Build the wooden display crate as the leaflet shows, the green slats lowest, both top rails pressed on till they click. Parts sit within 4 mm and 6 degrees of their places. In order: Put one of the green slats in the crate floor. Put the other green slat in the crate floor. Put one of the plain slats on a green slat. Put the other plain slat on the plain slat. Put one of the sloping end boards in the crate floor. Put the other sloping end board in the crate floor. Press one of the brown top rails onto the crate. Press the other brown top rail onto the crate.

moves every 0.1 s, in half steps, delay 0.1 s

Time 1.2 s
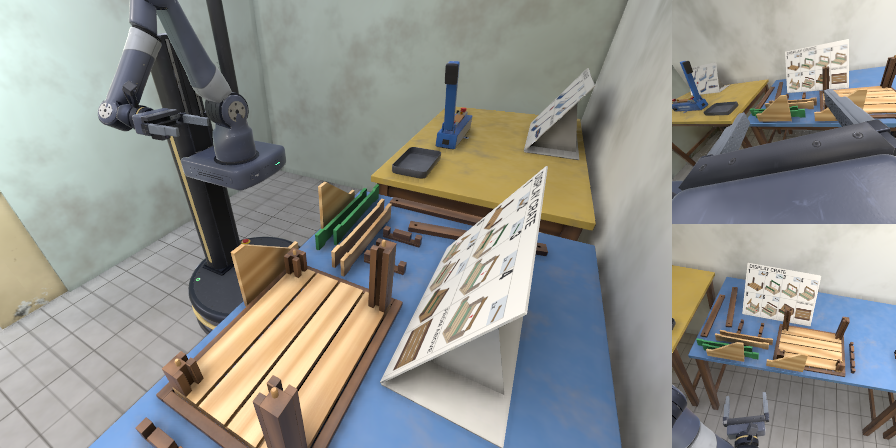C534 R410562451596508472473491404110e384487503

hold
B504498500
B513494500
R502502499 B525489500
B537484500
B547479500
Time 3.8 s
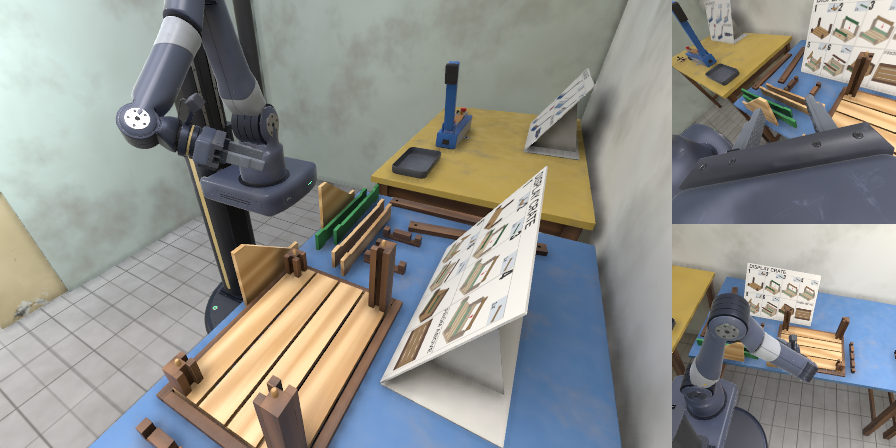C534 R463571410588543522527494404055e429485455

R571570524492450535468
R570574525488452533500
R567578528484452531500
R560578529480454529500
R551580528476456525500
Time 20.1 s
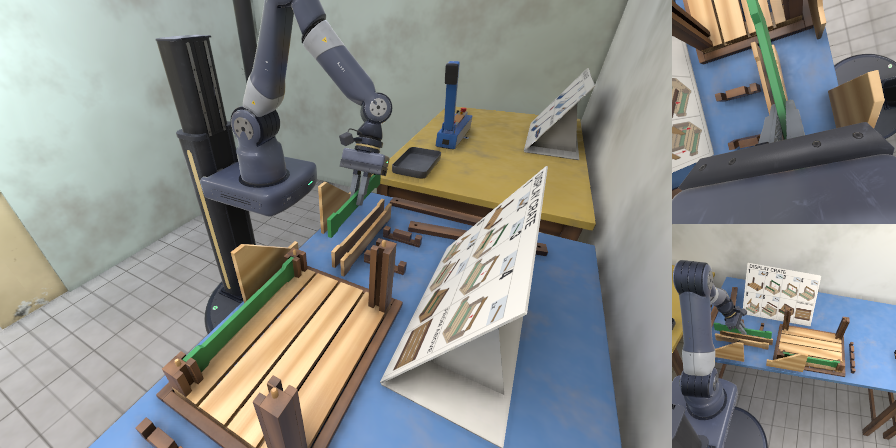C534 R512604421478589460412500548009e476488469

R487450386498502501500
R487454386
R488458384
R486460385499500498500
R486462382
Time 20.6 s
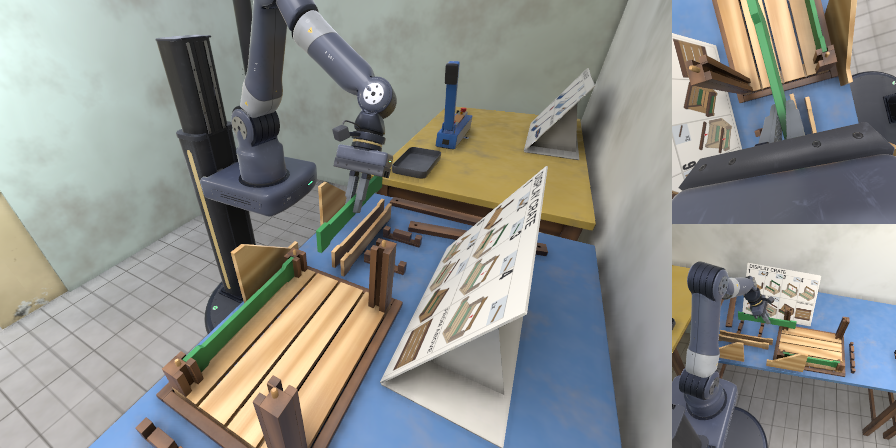C534 R508591390477589460413499549009e471488460

R486464382
R488466384
R486468382
R487472379500502500500
R486478382
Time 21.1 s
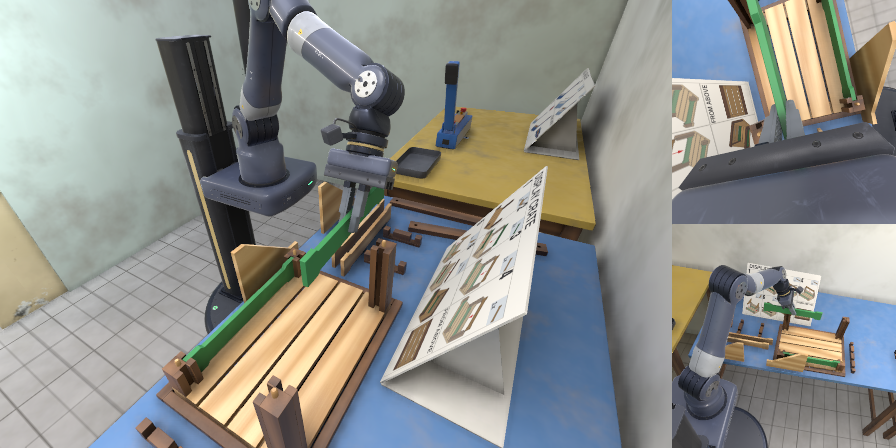C534 R505581358478589460413500549009e471494446

R486482382
R486490388
R486502395
R490514425
R496520460
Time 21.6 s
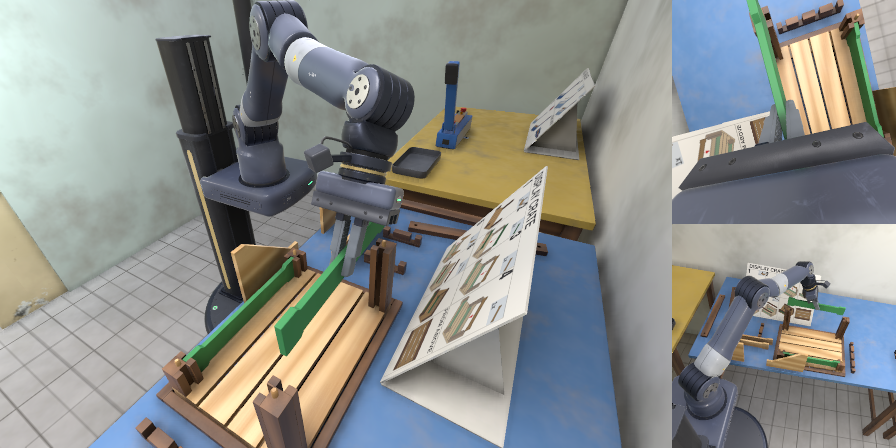C534 R501579328477589461413500550009e474510426

R500516487
R500514497
hold
hold
hold
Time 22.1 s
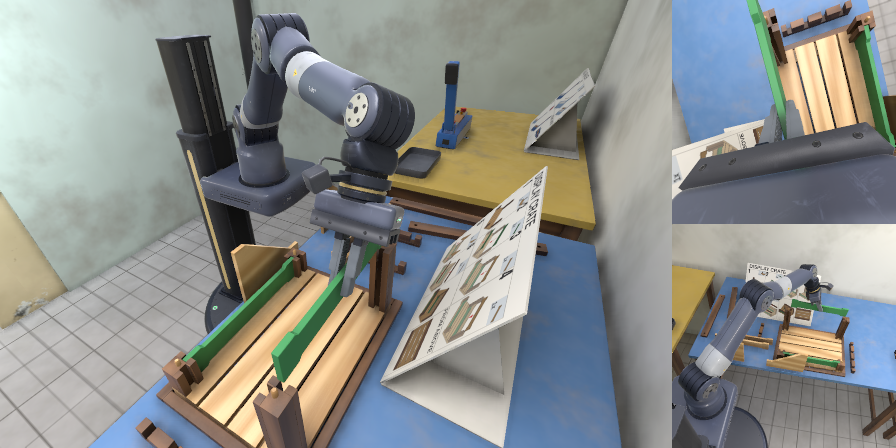C534 R501582325477589460413500549009e475515422

hold
hold
R500498503
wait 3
R497512503
R495522504
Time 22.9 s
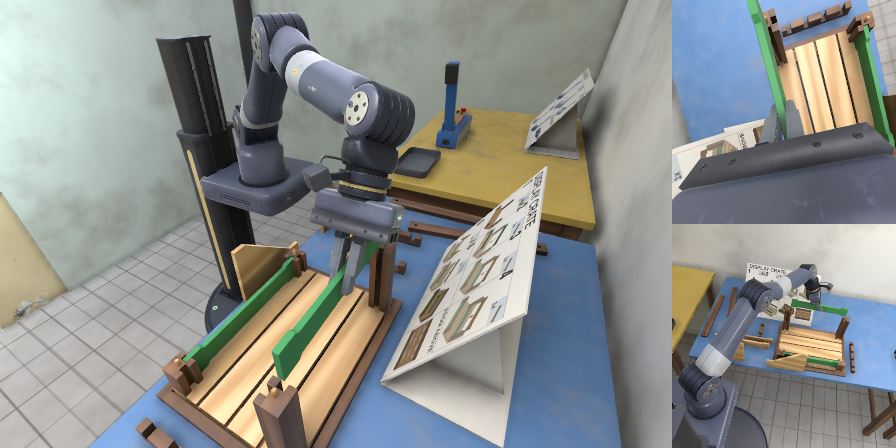C534 R501582325477589460413500549009e475515422

R497522503499500498500
R500516500
R502512499
R500510500
R498508501
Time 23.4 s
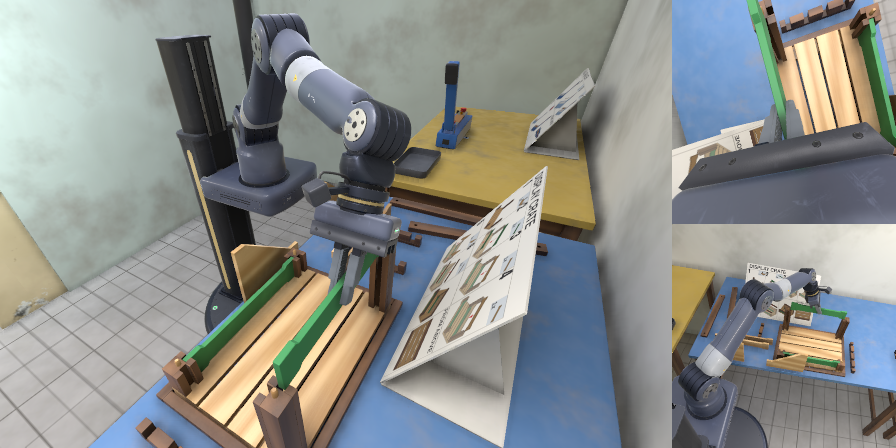C534 R501587325478589460413501550009e475515421

R496508501
R497506497
R499504496
R499504498498500501500
R497504500
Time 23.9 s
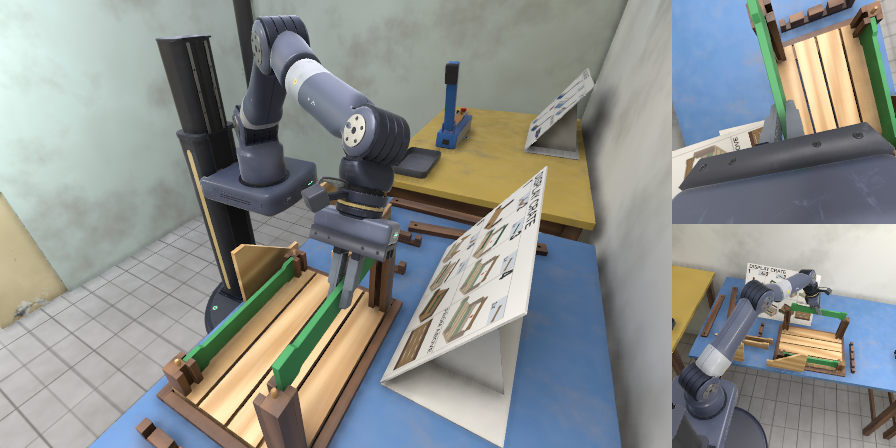C534 R501589325477589460413500550009e475516421

R498502501498500501500
hold
hold
R501504502
R501512502
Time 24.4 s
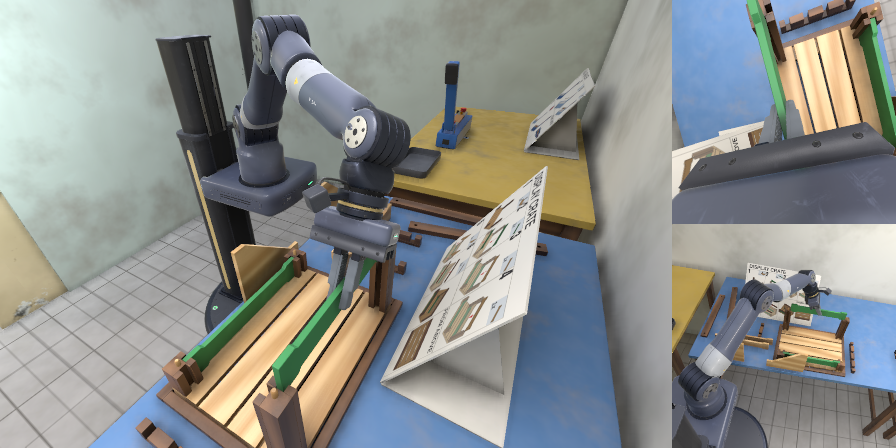C534 R501589325477588459413500550009e475516421

R501528502
R498542501
R500558500
R500566500
R501572502
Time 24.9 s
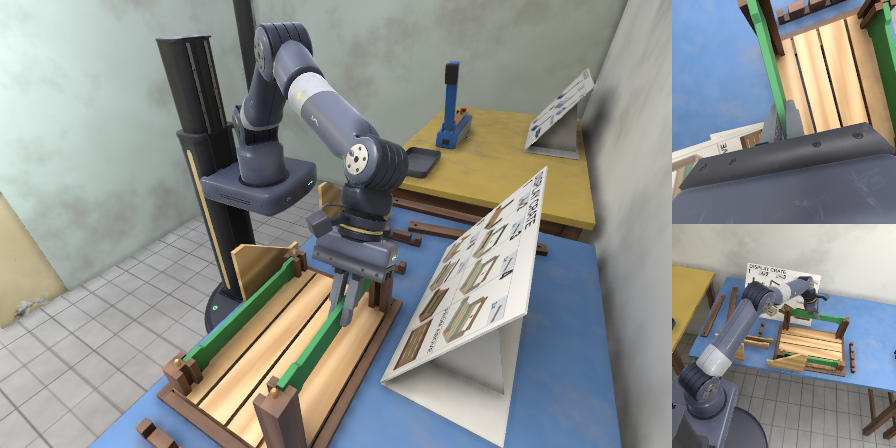C534 R501600325477588459413500550009e476518419

R501576502
R501576502
R500572500
R501562502
R501548502
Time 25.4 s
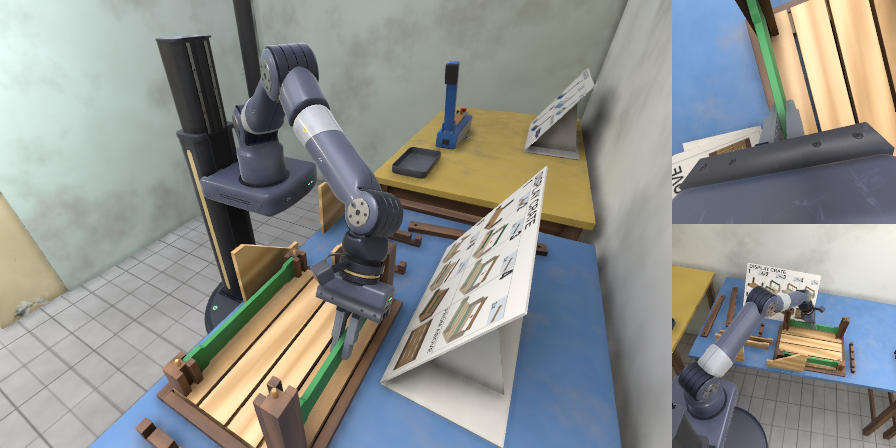C534 R501620325477588459413500550009e478527415

R500530500
R500518500
R500506500
hold
hold
R500500500
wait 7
R500500500500500500517
hold
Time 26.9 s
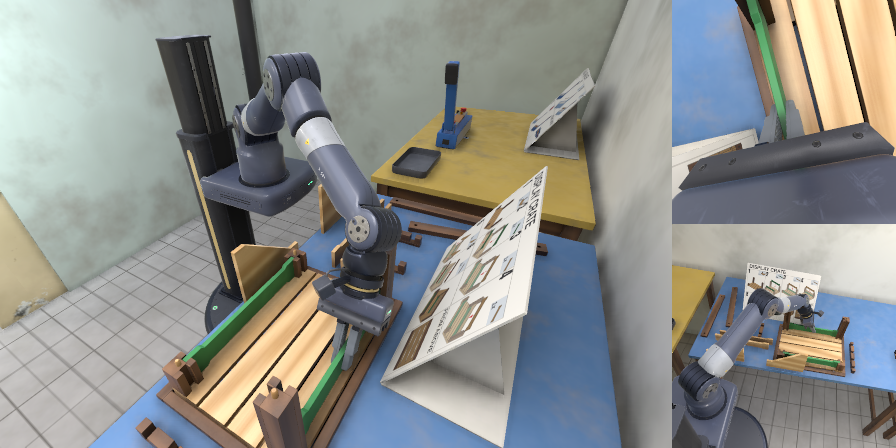C534 R501625325477588459413500550009e479530413

hold
hold
hold
hold
R498478501
R500450503
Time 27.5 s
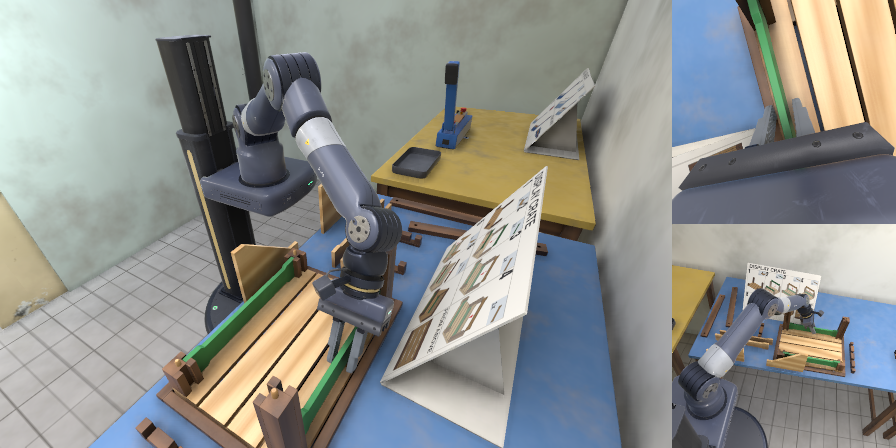C534 R501625325477588459413500550026e479530413

R500416510
R501400520498500501493
R499394540500500503500
R495404561
R493420580500502503500
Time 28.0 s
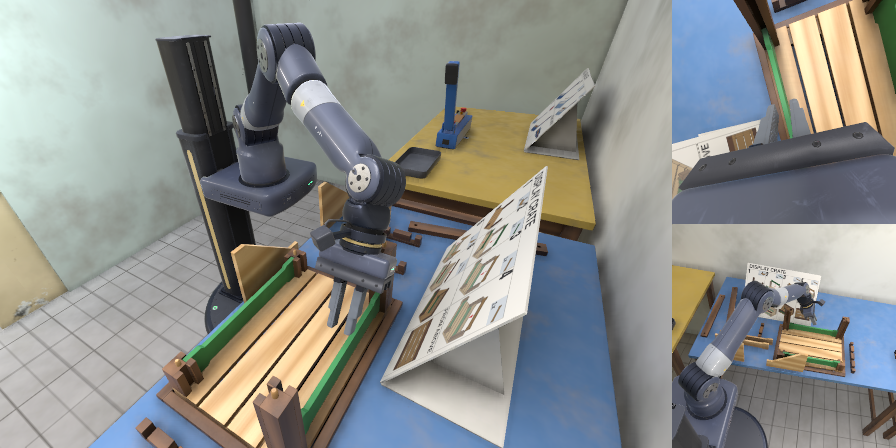C534 R501603330476588458413500550019e477517421

R494438598
R496462609499502506500
R496480615
R501496618499500506500
R507510616
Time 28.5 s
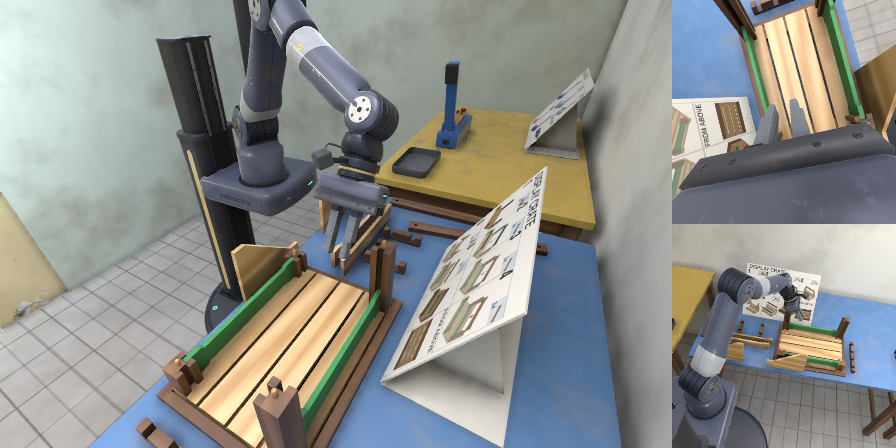C534 R500588356473586458414498550019e472497441

R514522615500502503500
R519530611497502503500
R527538609497500503500
R535542606497500500500
R541546598496500498500
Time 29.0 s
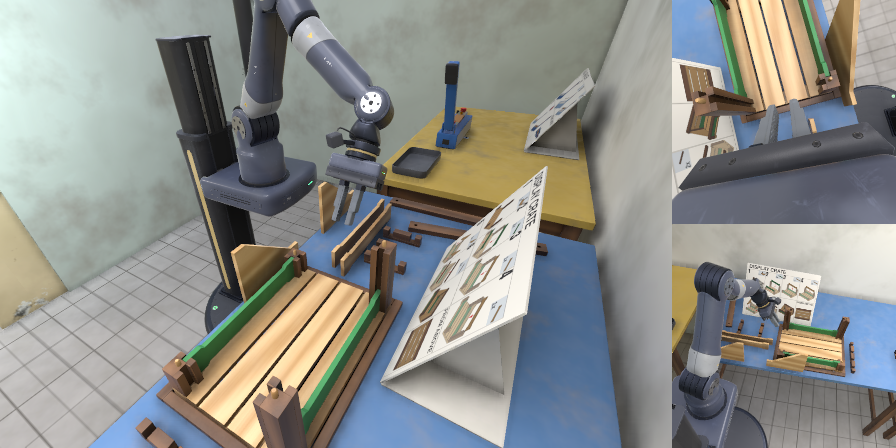C534 R504594387471584455414497551019e473490456

R546550594496498498500
R547552586496498498500
R544550573496498498500
R533544550
R516534523500500500500
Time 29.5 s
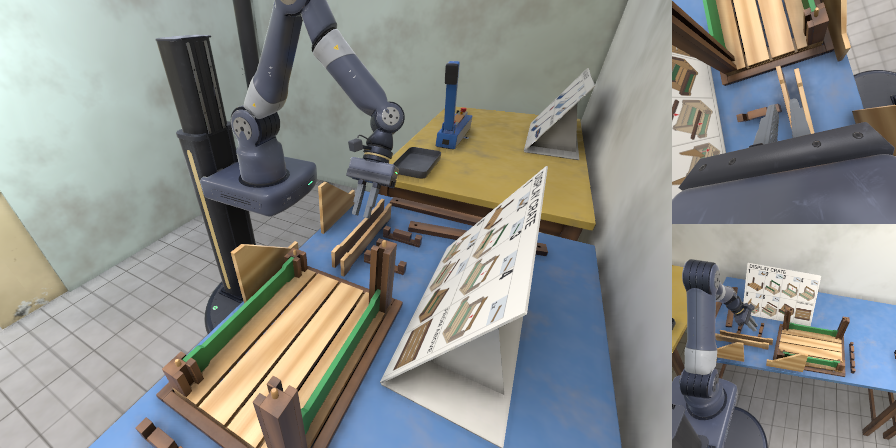C534 R516607411472583451413500550019e484493464

R505520506
hold
hold
hold
hold
hold
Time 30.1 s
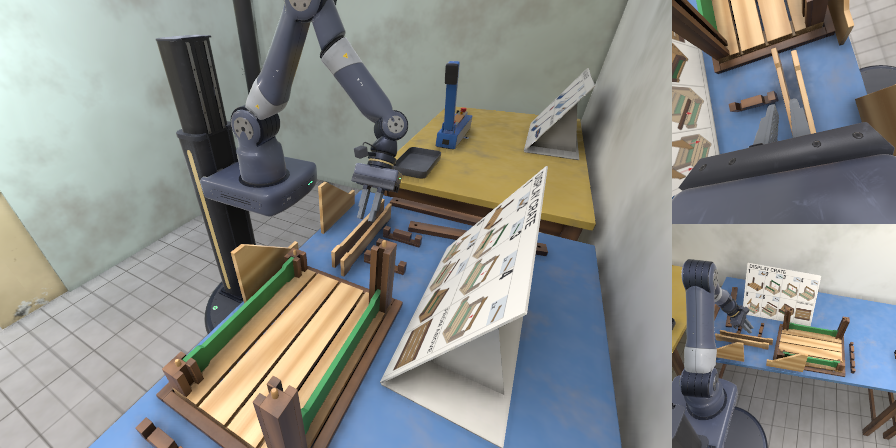C534 R518611414472583451413500550019e488495464

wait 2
R499516498
R499532498
R497546500
R497550500
R499548498
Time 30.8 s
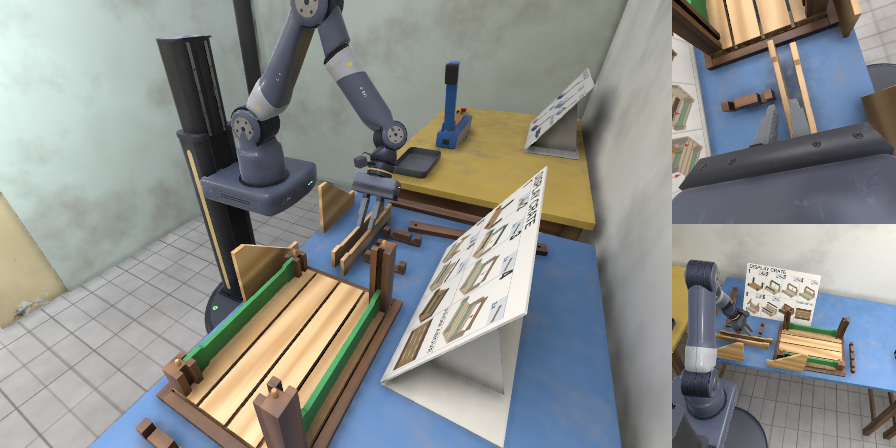C534 R518619414472582451413500550019e491498462

R500542500500500500494
R498530501
R500518500
hold
hold
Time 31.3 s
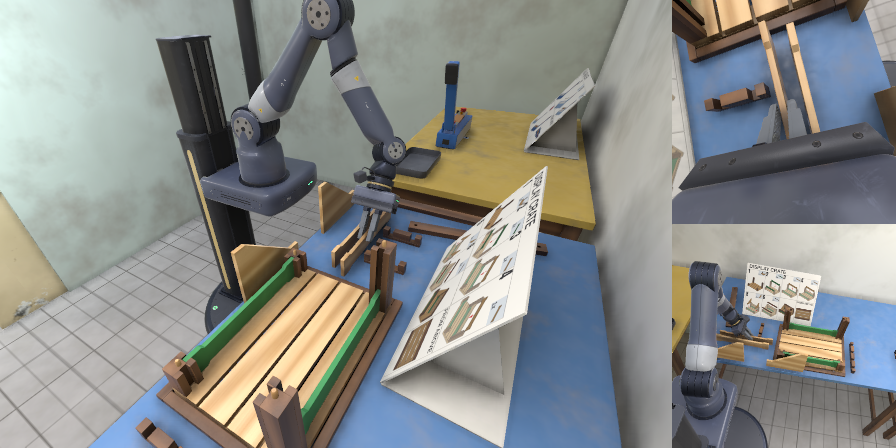C534 R518627414472582451413500550013e497504459

R498500501
R498500501500500500487
hold
hold
hold
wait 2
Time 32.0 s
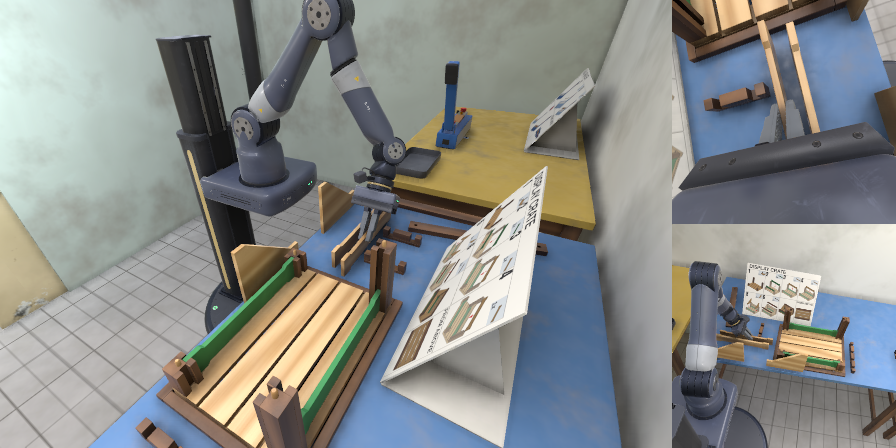C534 R518627414472582451413500550009e497504459

R499474498
R496444493
R494416477
R490400456
R485396435
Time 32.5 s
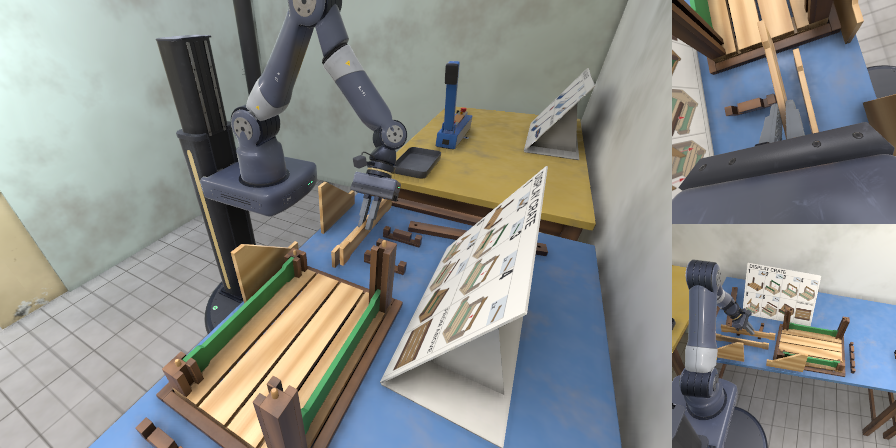C534 R517613410472583451413500549009e490498461

R483406419
R480416406500500500500
R478424397500500500500
R477434392
R477444392
